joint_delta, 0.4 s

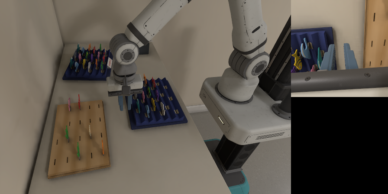R joints -8 27 107 -1 46 -82, 560 64 119, 0 -1 -100, 100 1 0, 16. Torso joints 503. Base. Camera 621 550 590, -20 -73 -65, -97 22 6

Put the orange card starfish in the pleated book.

R432595344505556556501 B500500500
